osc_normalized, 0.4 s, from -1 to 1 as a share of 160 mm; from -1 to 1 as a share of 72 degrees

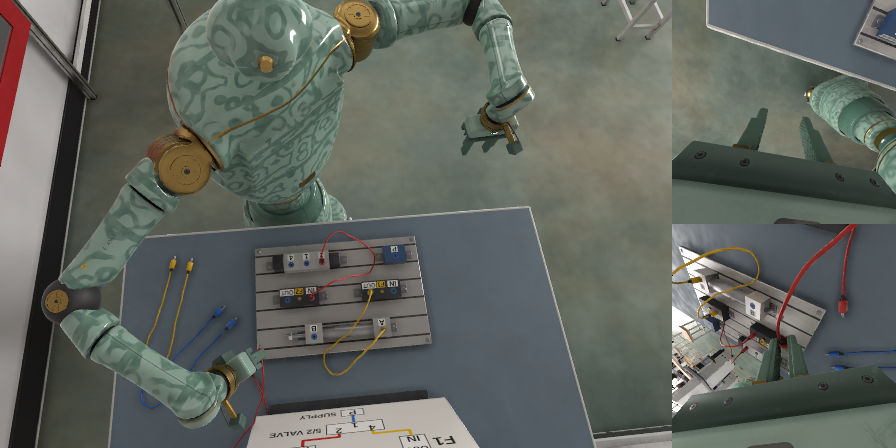R 408 -390 945, 0 52 -85, -17 -84 -51, 12. L 420 342 1020, 1 0 -100, -58 -81 0, 46. Base. Camera 535 -291 1904, -23 25 -94, 70 72 2

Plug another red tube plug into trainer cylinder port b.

[0.160, 0.428, 0.090, -0.037, -0.349, 0.157, 1.00, 0.000, 0.000, 0.000, 0.000, 0.000, 0.000, 0.17, 0.000, 0.000, 0.000]
